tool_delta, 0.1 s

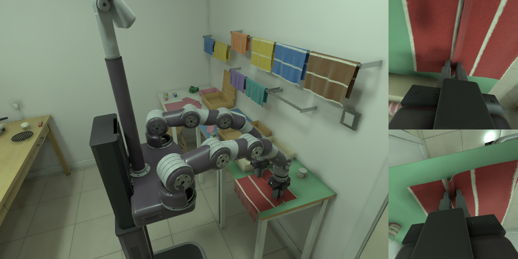R 373 914 843, 0 100 0, -96 0 -29, 17. L 320 913 1007, -1 100 0, -95 -1 -30, 16. Base. Camera 927, -3 50 86, 100 6 0

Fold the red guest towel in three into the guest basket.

R500501502500500500497 L500500502500500500500
